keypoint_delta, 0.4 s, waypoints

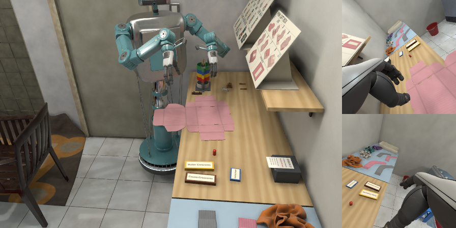R -8 582 1283, 28 95 -12, -35 -2 -94, 96, tips 15 -17 120, 21 110 123, 4 111 122. L 223 696 1572, 1 100 -3, -14 3 99, 34, tips 16 -22 124, 24 -72 126, 6 -71 125. Base. Camera 988, -2 53 85, 100 5 0

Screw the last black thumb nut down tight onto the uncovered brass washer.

R500500500t500500500i500501498m500500500 L575550578479501495528501504t500500500i500500500m500499500 B500500500
